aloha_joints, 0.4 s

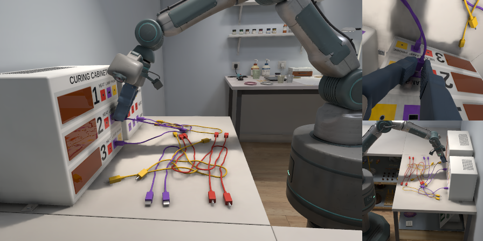R joints -32 36 80 12 39 -2, 632 417 131, 28 33 -90, -48 86 17, 13. Torso joints 38. Base. Camera 164 904 314, 45 -84 -30, -88 -47 -3
[-0.562, 0.632, 1.399, 0.206, 0.689, -0.042, 0.14, 0.038, 0.000, 0.000, 0.000]

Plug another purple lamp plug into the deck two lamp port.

[-0.560, 0.646, 1.375, 0.205, 0.697, -0.041, 0.00, 0.038, 0.000, 0.000, 0.000]
